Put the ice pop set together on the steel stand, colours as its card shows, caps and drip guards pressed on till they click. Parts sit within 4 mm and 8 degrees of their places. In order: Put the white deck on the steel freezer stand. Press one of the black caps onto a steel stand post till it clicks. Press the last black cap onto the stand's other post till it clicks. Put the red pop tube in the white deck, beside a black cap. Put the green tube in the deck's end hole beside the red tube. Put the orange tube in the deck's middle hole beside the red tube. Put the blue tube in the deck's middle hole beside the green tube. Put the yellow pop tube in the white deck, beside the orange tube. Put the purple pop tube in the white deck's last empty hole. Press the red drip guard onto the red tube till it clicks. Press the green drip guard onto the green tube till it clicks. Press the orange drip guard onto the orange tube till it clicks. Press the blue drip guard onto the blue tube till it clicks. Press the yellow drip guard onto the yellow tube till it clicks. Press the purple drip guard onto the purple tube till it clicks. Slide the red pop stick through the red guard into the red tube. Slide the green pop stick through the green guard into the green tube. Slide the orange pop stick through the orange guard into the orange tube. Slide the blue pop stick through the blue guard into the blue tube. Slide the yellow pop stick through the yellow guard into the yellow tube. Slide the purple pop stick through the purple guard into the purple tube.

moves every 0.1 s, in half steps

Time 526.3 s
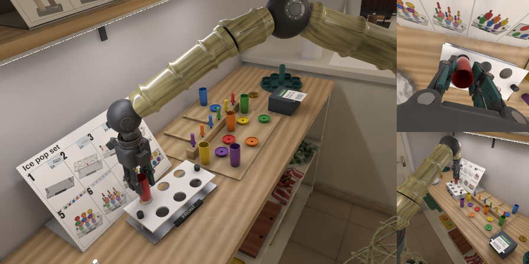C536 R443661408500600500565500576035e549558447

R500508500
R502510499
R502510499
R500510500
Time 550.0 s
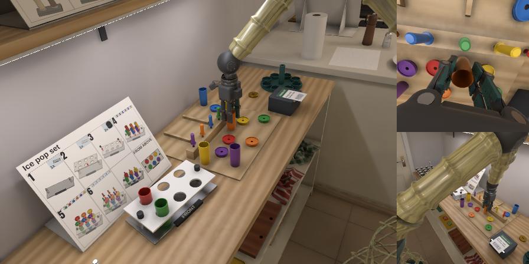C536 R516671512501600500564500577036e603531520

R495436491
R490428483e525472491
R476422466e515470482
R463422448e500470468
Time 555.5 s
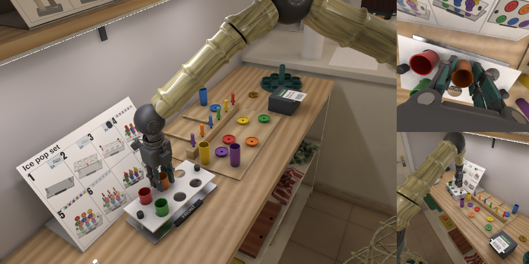C536 R455673422500600500565500576036e553552456

R500510500e498508504
R502510499
R502512499
R500510500
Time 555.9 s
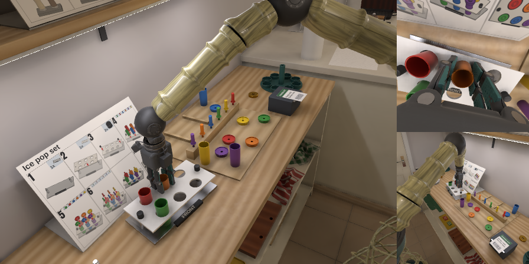C536 R455675422500600500565500576036e552554457

R500500500
hold
hold
hold
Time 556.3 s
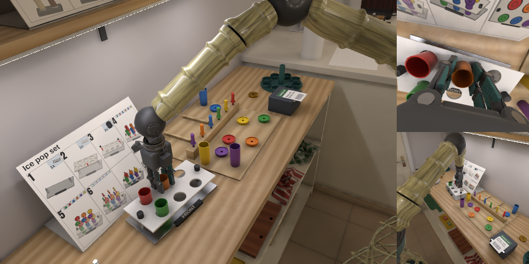C536 R455675422500600500565500576036e552554457

hold
hold
R502500499500500500516
hold
hold
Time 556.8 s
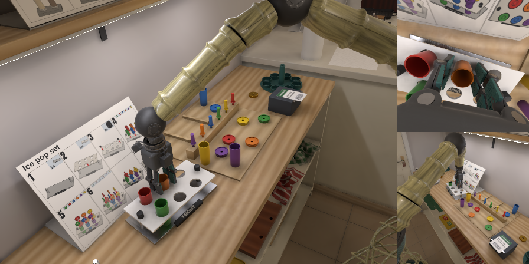C536 R456675422500600500565500576051e552554457

hold
hold
hold
R499478498
R500456500
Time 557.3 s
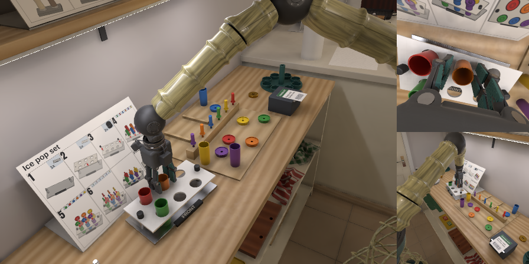C536 R455672422500600500565500576052e553553457

R502438503
R503428510
R507422533e529458527
R513426559500500500500e534458547
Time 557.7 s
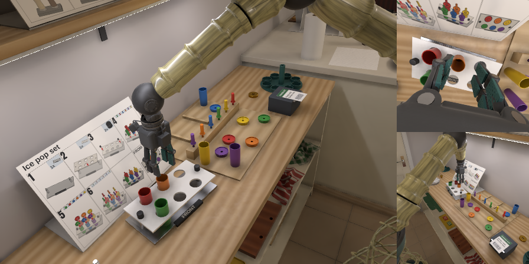C536 R456656427500600500565500576052e558544459

R520444588e538464561
R524466606500498500500e535474570
R525486615e533484573
R525496615499498498500e530492573
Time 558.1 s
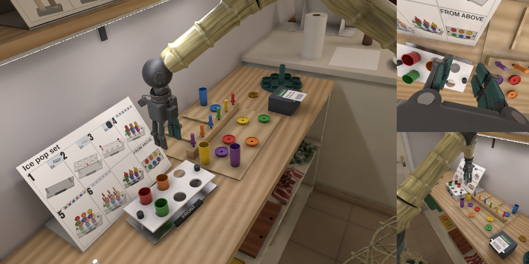C536 R461650450499600500564501577052e566538474

R527500619e530496573
R525500620502496499500e532498572
R526500617e533502569
R527502616500496500500
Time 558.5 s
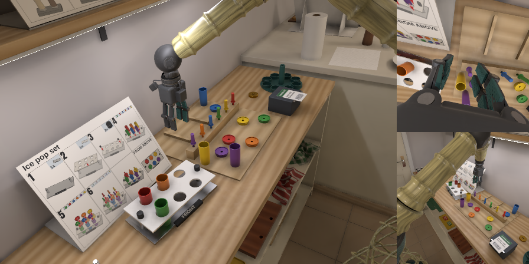C536 R467650476499600500562500578052e573537490

R526500617
R526498617502498499504
R526500614502496499500e532512560
R525500615e535516565
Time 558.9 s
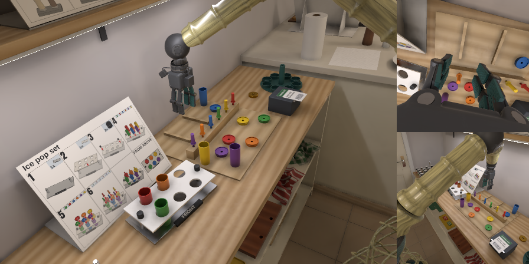C536 R472650498499600500560500580056e581539504

R527500619500498500500e534518559
R527500619502498499500e531518554
R526500617502496499500e530522552
R525500612e528522549
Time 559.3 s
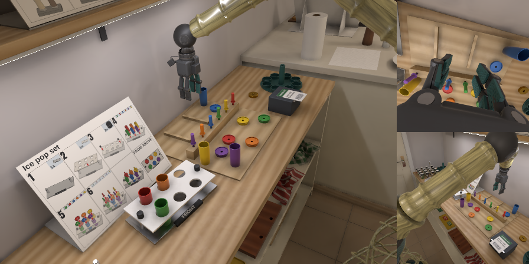C536 R478650528500600500558500581056e588543517

R526500614500498500500e527526547
R525500615e526528545
R524504611502498499500e521532541
R524508602
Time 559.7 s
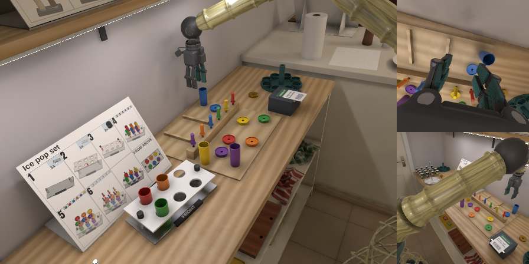C536 R483651553500600499557501582056e593550527

R519512586503498501500
R514512568
R512514549
R507516533500500500500
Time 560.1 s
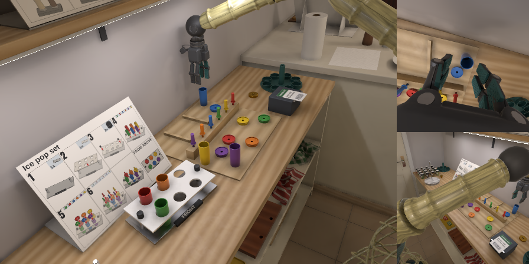C536 R486654567500600500556500583056e595556532

R505514520
R503514512
R503512505
R501508502
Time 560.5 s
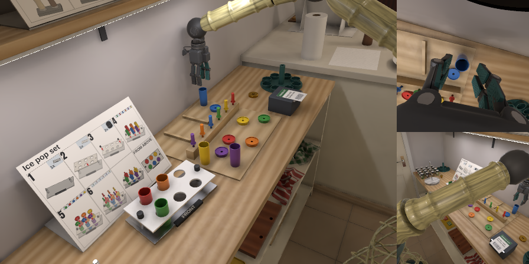C536 R487657570500600500556501583056e595558533

hold
R499500498
hold
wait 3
R504514495
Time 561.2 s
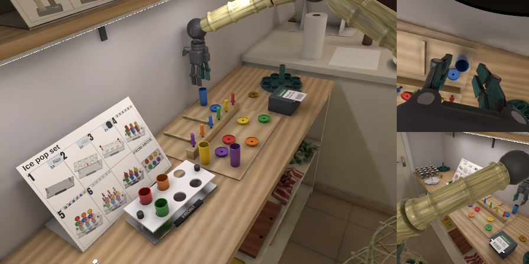C536 R487657570500600500556500583056e595559533

R506532494
R504546495e498520508
R501552497e493526508
R501550497e491524505
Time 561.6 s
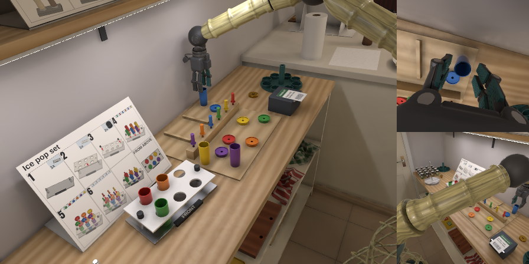C536 R488667569500600500556500583056e594562534

R501540497e492518502
R501528497e494514501
R501518497e497510502
hold
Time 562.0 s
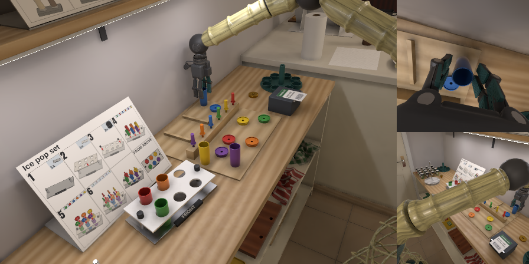C536 R488674569500600500556500583056e592566535

R500500500
R500498500500500500460
R501498497500500500460
R501498497500500500460
